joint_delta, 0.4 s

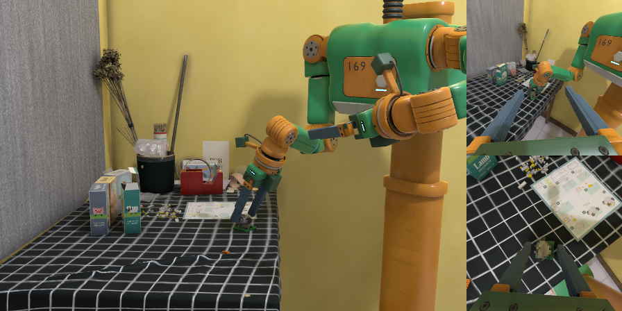R joints 5 -8 -16 101 -36 -109 -92, 317 -193 37, 6 -45 -89, -99 -13 0, 50. L joints 72 46 -83 55 -20 95 -88, 366 100 274, -29 -94 -20, -94 23 25, 80. Torso joints 796. Camera 1075 653 378, -64 -75 -18, -76 65 0

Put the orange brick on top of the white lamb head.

R510499493529494465478500 L500500500499500500500500
